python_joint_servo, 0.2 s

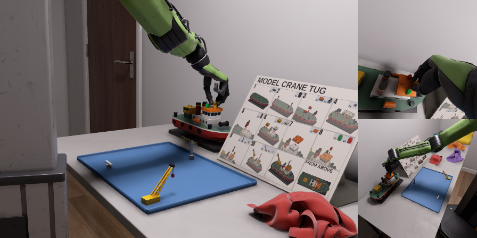R joints 27 40 52 -74 74, 477 -621 160, -1 1 -100, -2 -100 -1, 6, tips 15 36 125, 24 56 125, 6 58 125, -10 43 56. Torso joints 871. Base. Camera -816 -159 397, 95 -24 -22, -24 -97 2
arm.servo_j([0.473, 0.703, 0.905, -1.297, 1.285])
arm.gripper.move(0.006)
arm.move_thumb(0.015, 0.036, 0.125)
arm.move_index(0.024, 0.056, 0.125)
arm.move_middle(0.006, 0.058, 0.125)
arm.move_ring(-0.010, 0.043, 0.056)
torso.move(0.871)
base.move(0.000, 0.000, 0.000)

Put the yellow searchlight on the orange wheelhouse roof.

arm.servo_j([0.473, 0.704, 0.906, -1.297, 1.285])
arm.gripper.move(0.000)
arm.move_thumb(0.016, 0.044, 0.122)
arm.move_index(0.024, 0.054, 0.124)
arm.move_middle(0.006, 0.053, 0.123)
arm.move_ring(-0.010, 0.042, 0.057)
